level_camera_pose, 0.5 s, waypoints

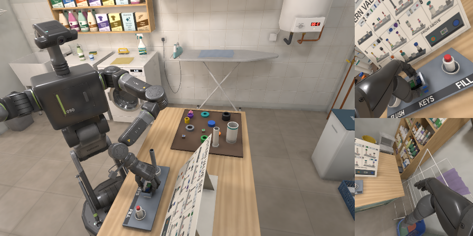R -465 335 316, 0 100 0, 59 0 -81, 96, tips 15 -12 123, 21 106 124, 4 106 125, -13 107 122, -28 104 102. L -174 755 550, 1 100 -3, -98 2 19, 35, tips 14 -20 124, 23 -69 125, 6 -70 124, -10 -42 56, -22 -42 51. Base. Camera 1654, -3 57 82, 100 6 0
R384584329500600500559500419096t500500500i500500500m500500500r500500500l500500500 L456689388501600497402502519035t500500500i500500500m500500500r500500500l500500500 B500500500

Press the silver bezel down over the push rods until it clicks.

R384584328 L457686388500600498402501519049t501508500i500490500m500490501r500500503l500501503
